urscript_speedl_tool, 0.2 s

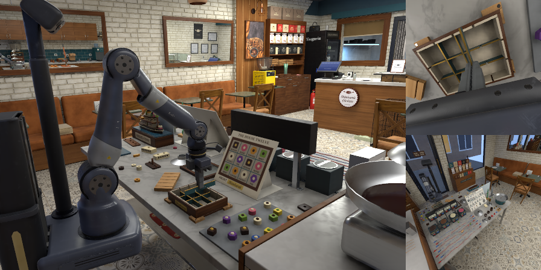R -25 471 1013, 4 100 4, 53 1 -85, 1. Base. Camera 561, -1 26 97, 100 3 0

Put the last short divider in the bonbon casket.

speedl(in_tool([-0.011, 0.091, 0.030, 0.00, 0.03, -0.30]), a=5)
rq_move(249)
set_base([0.000, 0.000, 0.00])
